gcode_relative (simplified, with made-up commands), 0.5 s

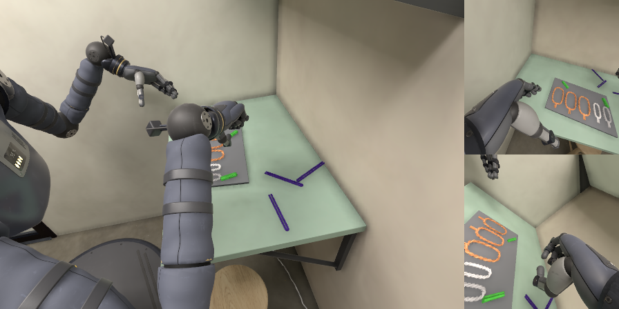R 548 -89 137, 39 14 -91, 63 68 38, 7, tips 17 31 106, 18 63 107, 6 44 74, -10 40 66, -21 39 60. L 457 231 142, 3 -69 -72, -99 -14 9, 96, tips 15 12 123, 21 -106 124, 4 -106 125, -13 -107 122, -28 -104 102. Base. Camera 324 -533 491, 34 69 -65, 86 -51 -10

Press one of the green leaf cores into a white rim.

T1 G91 G1 X-6.9 Y-11.9 Z-50.1 A-24.8 B-7.0 C19.2 S6.9
